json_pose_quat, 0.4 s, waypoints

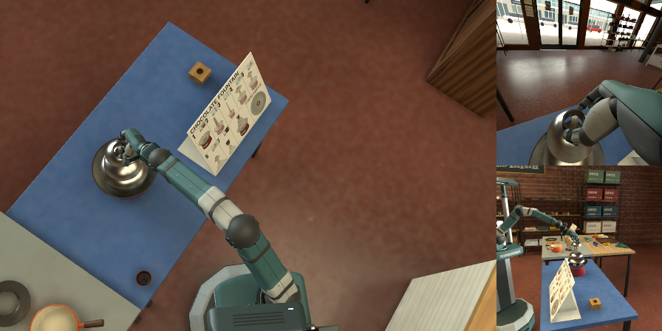R 620 467 356, -1 55 -84, 100 2 0, 25, tips 15 17 124, 15 70 126, 6 45 63. Base. Camera -7 353 2131, 28 -17 -95, -14 -98 13
{"arm": {"position": [0.620, 0.467, 0.356], "rotation": [0.203, -0.671, -0.684, -0.200], "gripper": 0.025, "thumb": [0.015, 0.017, 0.124], "index": [0.015, 0.070, 0.126], "middle": [0.006, 0.045, 0.063]}, "base": [0.000, 0.000, 0.000]}

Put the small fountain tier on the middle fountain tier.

{"arm": {"position": [0.620, 0.467, 0.309], "rotation": [0.203, -0.671, -0.684, -0.201], "gripper": 0.010, "thumb": [0.016, 0.030, 0.122], "index": [0.017, 0.058, 0.123], "middle": [0.007, 0.045, 0.063]}}
